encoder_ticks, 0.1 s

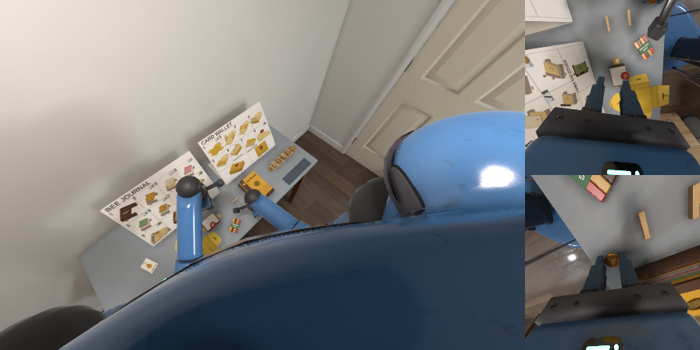R joints -27 -7 85 0 -79 108, 346 -81 22, 0 0 -100, 99 16 0, 26. L joints -19 -4 117 0 -109 110, 402 105 216, 8 -3 -100, -100 -2 -8, 30. Torso joints 845. Base. Camera 90 -23 951, 43 -17 -89, -37 -93 0
1742,1971,3020,2047,1154,3274,26,1832,2008,3383,2049,812,3299,30,845,0,0,2048

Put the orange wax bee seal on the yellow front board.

1747,1958,3091,2048,1096,3230,0,1832,2008,3383,2049,812,3299,30,845,0,0,2048
